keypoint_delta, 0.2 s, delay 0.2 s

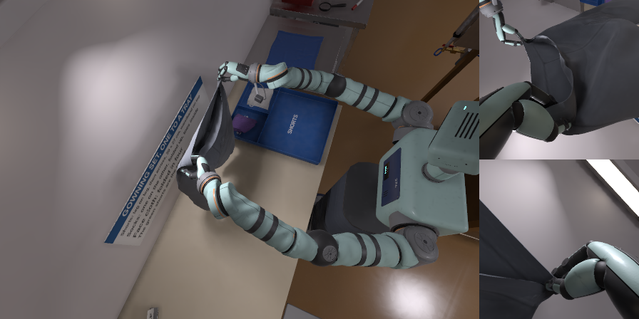R -128 621 576, -74 64 21, -61 -77 19, 0, tips 15 34 105, 18 41 105, 4 36 104. L -227 620 238, -90 41 13, -14 -1 -99, 0, tips 15 -36 103, 18 -47 106, 5 -43 104. Base. Camera 1213, -9 92 39, 100 10 0

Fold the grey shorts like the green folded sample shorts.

R495498484504504500498497502t504541472i495471481m502488491 L495502483500501500500501500t504466476i497528484m499511494 B511597461
